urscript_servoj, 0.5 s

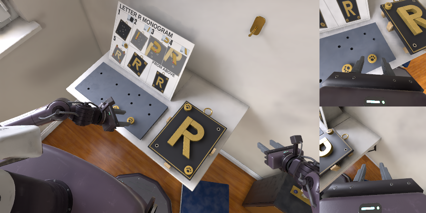R joints 78 93 -104 97 -28 19 -117, 489 -440 104, 54 39 -75, 59 -81 0, 40. L joints -15 53 -19 130 -38 -36 -127, 381 128 56, 47 -42 -78, -67 -74 0, 50. Torso joints 743. Base. Camera 125 -172 906, 39 20 -90, 41 -91 -2
servoj([1.3696, 1.6195, -1.8231, 1.6883, -0.4815, 0.3346, -2.0414]) # right
rq_move(163) # right
servoj([-0.2619, 0.9315, -0.3350, 2.2681, -0.6639, -0.6233, -2.2156]) # left
rq_move(139) # left
set_torso([0.743])
set_base([0.000, 0.000, 0.0000])

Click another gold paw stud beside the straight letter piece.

servoj([1.3697, 1.6204, -1.8230, 1.6894, -0.4812, 0.3346, -2.0416]) # right
servoj([-0.2094, 0.8242, -0.4256, 2.1370, -0.5906, -0.6339, -2.3712]) # left
rq_move(232) # left
